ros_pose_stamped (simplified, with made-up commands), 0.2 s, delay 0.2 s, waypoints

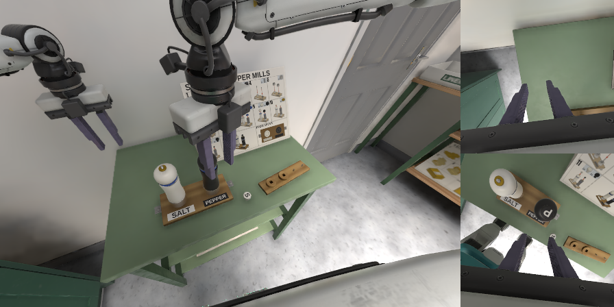R 370 -40 200, -1 -1 -100, 55 -83 0, 47. L 580 280 141, 0 0 -100, 21 -98 0, 40. Base. Camera 148 -17 470, 68 -14 -72, -21 -98 0
right_pose: {position: {x: 0.3696, y: -0.0398, z: 0.1998}, orientation: {x: 0.957, y: 0.290, z: -0.005, w: 0.002}}
right_gripper: {position: 0.0465}
left_pose: {position: {x: 0.5797, y: 0.2798, z: 0.1414}, orientation: {x: 0.994, y: 0.106, z: -0.001, w: 0.000}}
left_gripper: {position: 0.0400}
base: {forward: 0.0000, left: 0.0000, turn_left: 0.000}

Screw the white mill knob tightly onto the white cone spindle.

right_pose: {position: {x: 0.3653, y: -0.0437, z: 0.1931}, orientation: {x: 0.930, y: 0.366, z: -0.005, w: 0.003}}
left_pose: {position: {x: 0.5798, y: 0.2801, z: 0.1411}, orientation: {x: 0.994, y: 0.106, z: 0.000, w: 0.000}}
